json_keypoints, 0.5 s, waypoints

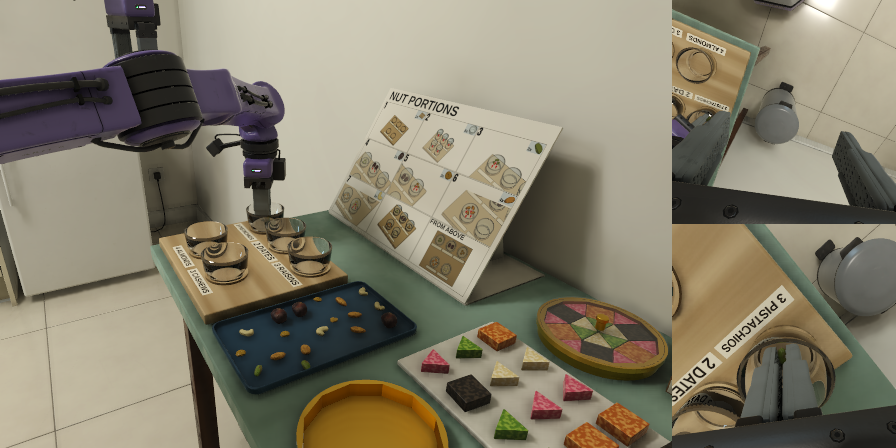R 631 -60 43, 0 0 -100, 68 73 0, 7. L 492 109 303, 0 0 -100, 0 100 0, 94. Base. Camera 138 -782 413, 63 66 -41, 73 -68 3
{"right": {"points": [630.5, -59.8, 163.1, 621.7, -70.0, 43.1, 640.2, -50.2, 43.1]}, "left": {"points": [491.7, 109.0, 423.1, 491.6, 166.0, 303.1, 491.7, 52.0, 303.1]}, "base": [0.0, 0.0, 0.000]}

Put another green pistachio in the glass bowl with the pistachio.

{"right": {"points": [630.6, -60.2, 162.3, 619.4, -72.9, 42.3, 642.7, -48.0, 42.3]}, "left": {"points": [491.6, 109.0, 423.1, 491.6, 166.0, 303.1, 491.6, 52.0, 303.1]}}
